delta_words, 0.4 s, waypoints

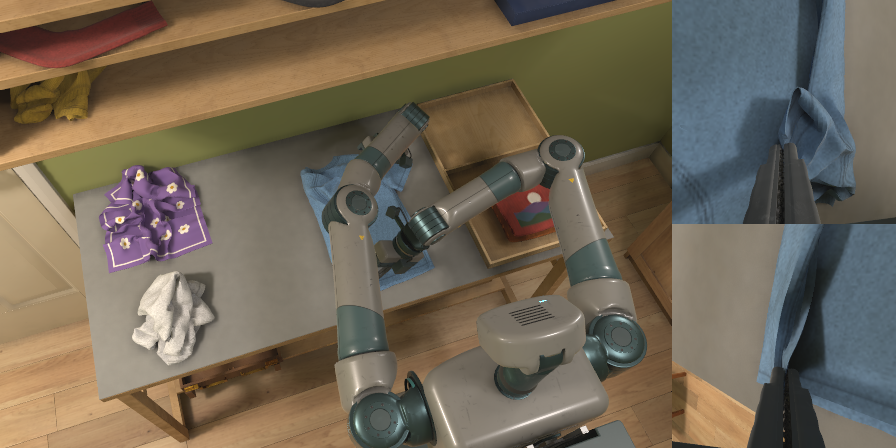R 56 1357 592, -55 82 -18, 76 58 29, 3. L 38 1353 889, -54 82 -17, -75 -57 -33, 2. Base. Camera 2191, -1 87 49, 100 1 0

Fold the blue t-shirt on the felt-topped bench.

R right 2 down 2 away 1 tipaway 0 open 16 L left 10 down 3 away 2 tipaway 0 open 16 B500500500
